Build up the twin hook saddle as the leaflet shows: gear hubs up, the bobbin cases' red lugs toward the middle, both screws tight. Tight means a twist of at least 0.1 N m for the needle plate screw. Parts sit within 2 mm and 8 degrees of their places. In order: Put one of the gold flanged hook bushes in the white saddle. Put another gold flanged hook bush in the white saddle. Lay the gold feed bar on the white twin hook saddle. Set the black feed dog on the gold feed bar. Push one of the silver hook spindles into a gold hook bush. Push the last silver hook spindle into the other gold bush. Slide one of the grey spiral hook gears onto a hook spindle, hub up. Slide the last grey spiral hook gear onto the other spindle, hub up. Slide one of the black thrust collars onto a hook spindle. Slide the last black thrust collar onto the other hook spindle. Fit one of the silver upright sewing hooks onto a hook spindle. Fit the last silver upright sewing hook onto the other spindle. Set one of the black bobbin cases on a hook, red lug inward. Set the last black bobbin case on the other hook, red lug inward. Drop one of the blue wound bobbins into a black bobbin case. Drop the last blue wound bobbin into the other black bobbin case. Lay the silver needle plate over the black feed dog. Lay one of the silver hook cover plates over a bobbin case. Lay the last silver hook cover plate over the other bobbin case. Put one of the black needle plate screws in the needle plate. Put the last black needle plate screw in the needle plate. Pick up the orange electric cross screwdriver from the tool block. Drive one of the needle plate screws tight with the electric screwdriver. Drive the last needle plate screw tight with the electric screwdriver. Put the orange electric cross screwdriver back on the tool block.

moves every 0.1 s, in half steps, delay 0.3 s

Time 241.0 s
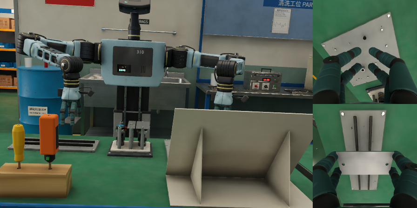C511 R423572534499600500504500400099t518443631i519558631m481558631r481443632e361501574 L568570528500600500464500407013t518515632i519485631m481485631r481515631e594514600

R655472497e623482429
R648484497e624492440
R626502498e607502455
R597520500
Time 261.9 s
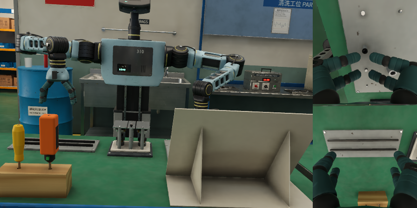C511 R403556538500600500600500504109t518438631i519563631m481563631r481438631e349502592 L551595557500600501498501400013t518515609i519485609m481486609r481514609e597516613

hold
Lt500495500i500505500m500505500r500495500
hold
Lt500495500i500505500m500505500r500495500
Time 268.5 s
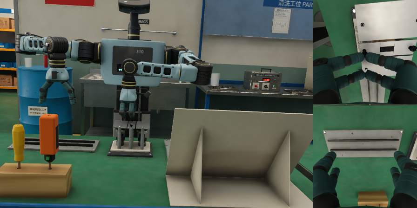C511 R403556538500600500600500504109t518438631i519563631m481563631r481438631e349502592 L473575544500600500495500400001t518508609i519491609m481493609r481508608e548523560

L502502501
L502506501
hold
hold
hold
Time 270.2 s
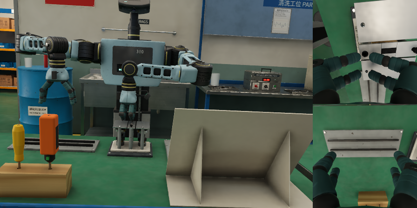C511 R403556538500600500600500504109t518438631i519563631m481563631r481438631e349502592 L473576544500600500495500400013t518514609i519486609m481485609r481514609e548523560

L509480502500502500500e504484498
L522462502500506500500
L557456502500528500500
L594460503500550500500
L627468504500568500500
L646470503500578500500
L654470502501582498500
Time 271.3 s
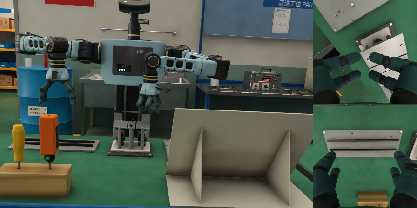C511 R403556538500600500600500504109t518438631i519563631m481563631r481438631e349502592 L498566544499600499452499412013t518514609i519486609m481485609r481514609e571517570

L656470503501582498500
L650472504500580497500
L641474502500574497500
L617478503500562497500
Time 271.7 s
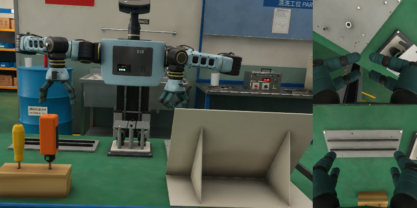C511 R403556538500600500600500504109t518438631i519563631m481563631r481438631e349502592 L527561544499600500414499449013t518514609i519486609m481485609r481514609e590513592

L590482502501548498500
L554490502501530498500
hold
L509498502
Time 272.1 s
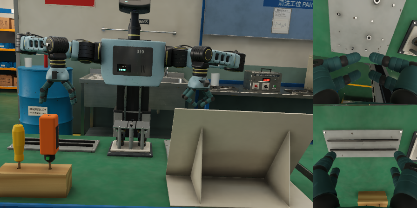C511 R403556538500600500600500504109t518438631i519563631m481563631r481438631e349502592 L549557544499600500401499487013t518514609i519486609m481485609r481514609e596510606

hold
hold
hold
hold
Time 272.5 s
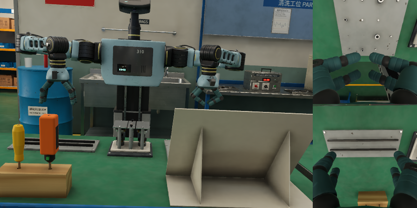C511 R403556538500600500600500504109t518438631i519563631m481563631r481438631e349502592 L554556544499600500400499496013t518514609i519486609m481485609r481514609e596510607

L499500502
L496500502
hold
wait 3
B501500504
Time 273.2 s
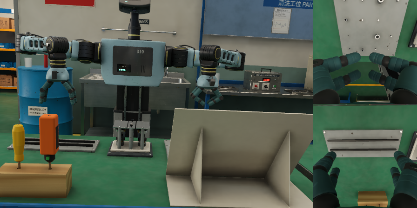C511 R403556538500600500600500504109t518438631i519563631m481563631r481438631e349502592 L553556544500600500400500496013t518514609i519486609m481485609r481514609e596510607

B505499515
B509498530
L501500498 B514497546
B518497558
B521496567
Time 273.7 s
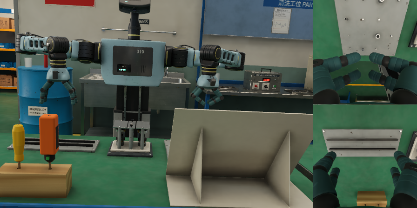C511 R406556535500600500600500507109t518438631i519563631m481563631r481438631e351502585 L556556546500600500400500493013t518514609i519486609m481485609r481514609e597510610

B522496571
B522496572
B521497568
B519497560
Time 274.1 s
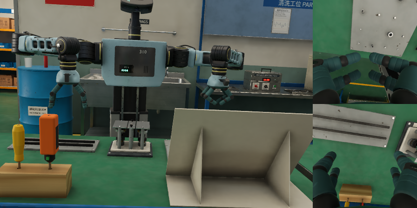C511 R421556519500600500598500521109t518438631i519563631m481563631r481438631e358502563 L568556552500600500402500479013t518514609i519486609m481485609r481514609e599510621

B515498548
B510498533
B505499517
hold
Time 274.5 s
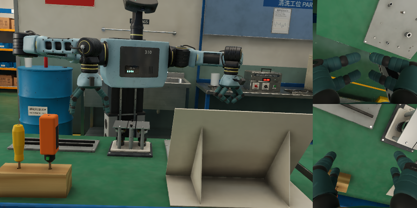C511 R447556502500600500591500542109t518438631i519563631m481563631r481438631e378502530 L584556565500600500409500458013t518514609i519486609m481485609r481514609e599510642

hold
hold
hold
R492488478500496500500t500502500i500498500m500498500r500502500
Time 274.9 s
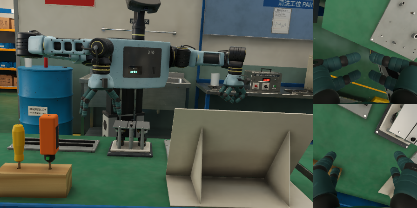C511 R453556500500600500589500546109t518438631i519563631m481563631r481438631e381502526 L587556569500600500411500454013t518514609i519486609m481485609r481514609e598510644

R481476457500492500500t500512500i500488500m500488500r500512500
R464456423500486500500
R452444399500482500500t500511500i500489500m500489500r500511500
R446434378498478499500t500511500i500489500m500489500r500511500
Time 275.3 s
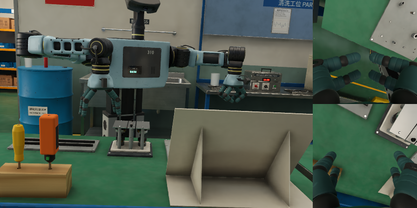C511 R453556499500600500589500546108t518438631i519563631m481562631r481438631e381502526 L587556569500600500411500454013t518514609i519486609m481485609r481514609e598510644

R441432365497476500500t500511500i500489500m500489500r500511500
R438444356497474500500t500511500i500489500m500489500r500511500
R436460352497472500500t500504500i500489500m500489500r500510500e556476465
R434476354497472500500t500504500i500496500m500496500r500504500
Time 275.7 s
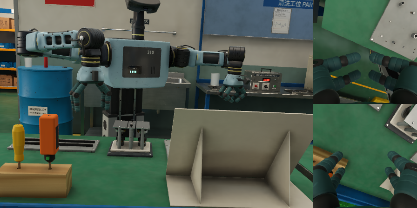C511 R446548484500600501584499554081t518452631i519550631m481549631r481451631e382501525 L586556569500600500411500454013t518514609i519486609m481485609r481514609e598510644

R438484359496474502500t500503500i500496500m500495500r500504500
R448490382496478502500i500497499r500504499
R460494412495484503500t500507499i500490499m500490499r500510499
R475496447t500502500i500497500m500497500r500503500
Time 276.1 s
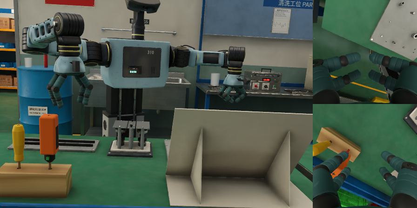C511 R436540460501600502575498567060t518461631i519538631m481538631r481462631e390498520 L587556569500600500411500454013t518514609i519486609m481485609r481514609e598510644

Rt500500499i500501500m500501500r500499500
R495498493496498502500t500498500i500503500
Rm500503500
hold
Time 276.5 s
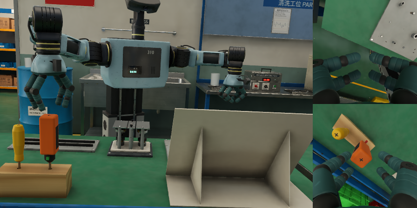C511 R429539443501600502567498574048t518467631i519532631m481532631r481468631e403496514 L587556569500600500411500454013t518514609i519486609m481485609r481514609e598510644

hold
hold
hold
R502498504
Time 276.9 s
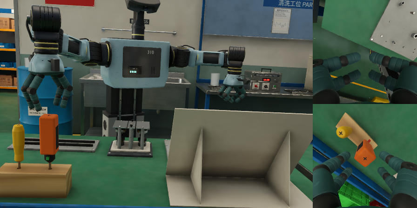C511 R428539442500600500567500575053t518465631i519535631m481535631r481465631e404496513 L586556569500600500411500454013t518514609i519486609m481485609r481514609e598510644

hold
R502498504
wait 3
R500516503
R502534501
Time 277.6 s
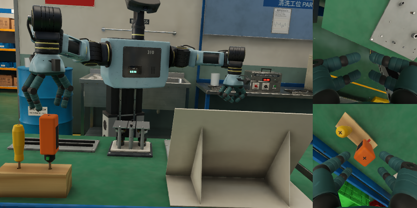C511 R429539442500600500567500575053t518465631i519535631m481535631r481465631e404496514 L587556569500600500411500454013t518514609i519486609m481485609r481514609e598510644

R502558501
R500570500
R499580502
R499580502e494524501
R500576503
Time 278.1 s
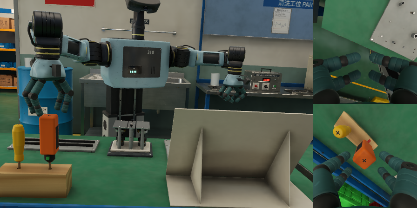C511 R429545442500600500567500575053t518465631i519535631m481535631r481465631e403499513 L587556569500600500411500454013t518514609i519486609m481485609r481514609e598510644

R500568503
R500554503
R498540503
R498522503
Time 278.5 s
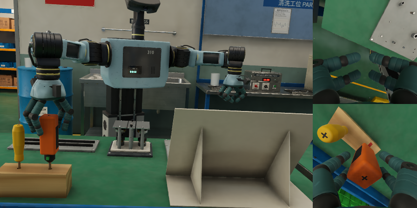C511 R429558441500600500567500575053t518465631i519535631m481535631r481465631e402503513 L586556569500600500411500454013t518514609i519486609m481485609r481514609e598510644

hold
hold
hold
Rt500505500i500495500m500495500r500505500
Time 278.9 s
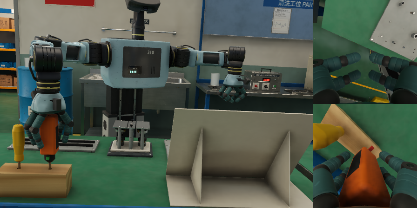C511 R429565441500600500567500575053t518465631i519535631m481535631r481465631e402505513 L587556569500600500411500454013t518514609i519486609m481485609r481514609e598510644

hold
Rt500505500i500495500m500495500
Rt500505500i500495500m500495500r500505500
Rt500505500i500495500m500495500r500505500
Rt500505500i500495500m500495500r500505500
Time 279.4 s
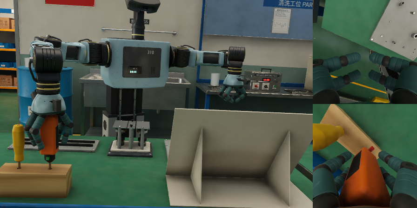C511 R429565441500600500567500575045t518470631i519531631m481531631r481469631e402506513 L587556569500600500411500454013t518514609i519486609m481485609r481514609e598510644

Rt500505500i500495500m500495500r500505500
Rt500505500i500495500m500494500r500505500
Rt500505500i500495500m500494500r500505500
Rt500505500i500495500m500494500r500505500
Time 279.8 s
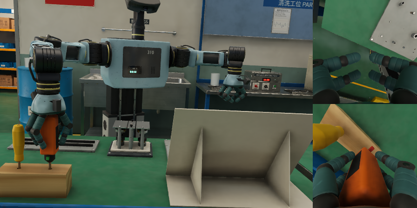C511 R429565441500600500567500575034t518475631i519526631m481526631r481474631e402505513 L587556569500600500411500454013t518514609i519486609m481485609r481514609e598510644

Rt500505500i500495500m500494500r500505500
Rt500499500i500495500m500499500r500499500
Rt500501500i500499500m500497499r500501500
Rt500511496i500485495m500483494r500516495
Rt500522491i500473487m500470486r500531486
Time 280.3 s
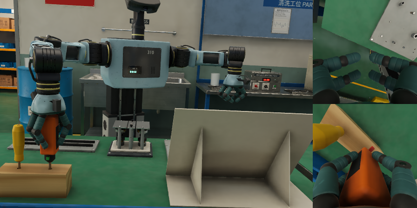C511 R429565441500600500567500575024t519479631i519520631m481521632r481477631e402505513 L587556569500600500411500454013t518514609i519486609m481485609r481514609e598510644

Rt500527486i500464478m500461477r500539477
R500496503i500465479r500537479
R499486504t499523488
R499474504
R499456504
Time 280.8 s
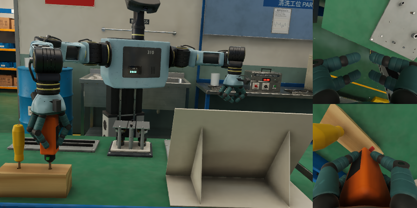C511 R429565441500600500567500575018t519483630i519517630m481519631r481481630e402506513 L586556569500600500411500454013t518514609i519486609m481485609r481514609e598510644

R500440503
R500424503
R500416503
R499416504
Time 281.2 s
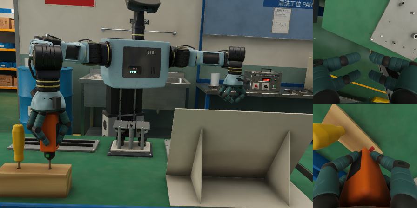C511 R429561441500600500567500575017t519484630i519517630m481519631r481482630e401504513 L586556569500600500411500454013t518514609i519486609m481485609r481514609e598510644

R499424504
R499448504
R500472503
hold
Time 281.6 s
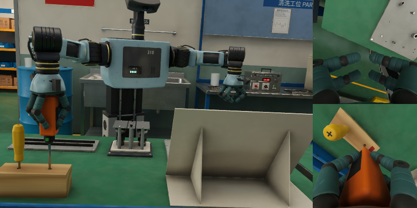C511 R429550441500600500567500575017t519484630i519517630m481519631r481482630e402501513 L586556569500600500411500454013t518514609i519486609m481485609r481514609e598510644

hold
hold
hold
R499482527
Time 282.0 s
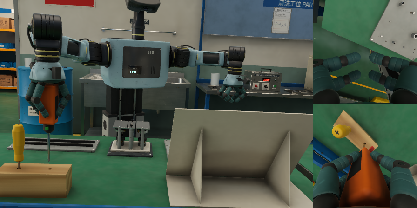C511 R429544441500600500567500575017t519484630i519517630m481519631r481482630e404498513 L586556569500600500411500454013t518514609i519486609m481485609r481514609e598510644

R499466550e454484522
R501450577
R505444593
R521450609
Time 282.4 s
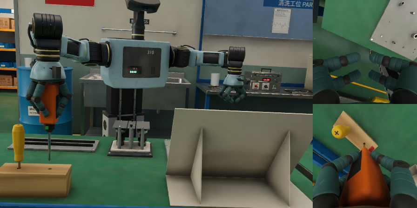C511 R429542444500600500567500575017t519484630i519517630m481519631r481482630e400498515 L587556568500600500411500454013t518514609i519486609m481485609r481514609e598510644

R542460615
R562474618
R578484618t499522490i501465479
R585490618
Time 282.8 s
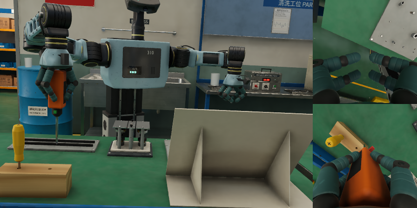C511 R431535457500600499567501575017t519484630i519517630m481519631r481482630e391496520 L586556569500600500411500454013t518514609i519486609m481485609r481514609e598510644

R588492618e503490500
R588494618e508488496
R588494618e517482491
R589496616e527480485
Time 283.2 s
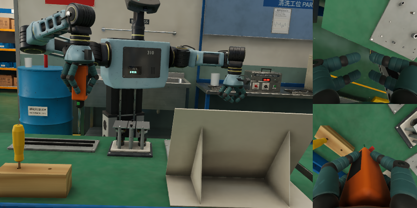C511 R445533478499600499567501575017t519484630i519517630m481518631r481482630e386497523 L587556569500600500411500454013t518514609i519486609m481485609r481514609e598510644

R591496617e539478480
R591496617e549474477
R589494616e554472477
R586494614e561468477
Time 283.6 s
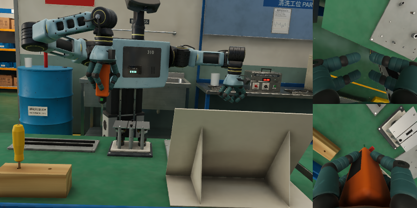C511 R458532495499600499567501575017t519484630i519517630m481518631r481482630e388494522 L587556569500600500411500454013t518514609i519486609m481485609r481514609e598510644

R579496606e566468478
R561506584e556476483
R543512559
R520512533
